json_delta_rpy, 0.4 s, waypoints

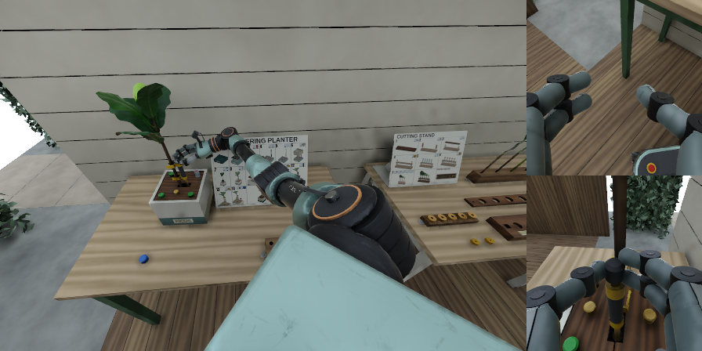R 728 -373 1120, 66 70 -28, 73 -68 2, 10, tips 0 -14 144, 12 12 146, -12 13 146. L 308 242 955, 78 -6 -63, -17 -98 -11, 42, tips 0 30 146, 12 -29 147, -12 -29 146. Base. Head -56 43. Camera 98 -69 1601, 41 -60 -69, -83 -56 0

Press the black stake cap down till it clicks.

{"right": {"position": {"x": -0.1, "y": 0.1, "z": -3.2}, "rotation": {"roll": -2.4, "pitch": -2.0, "yaw": 0.0}, "grip": 0.00, "thumb": {"thumb_x": 0.0, "thumb_y": 20.0, "thumb_z": -9.3}, "index": {"index_x": 0.0, "index_y": -16.1, "index_z": -7.1}, "middle": {"middle_x": 0.0, "middle_y": -17.3, "middle_z": -7.4}}, "left": {"position": {"x": -0.2, "y": 0.0, "z": 0.1}, "thumb": {"thumb_x": 0.0, "thumb_y": 0.3, "thumb_z": 0.1}, "index": {"index_x": 0.0, "index_y": -0.4, "index_z": 0.4}, "middle": {"middle_x": 0.0, "middle_y": 0.3, "middle_z": -0.1}}}
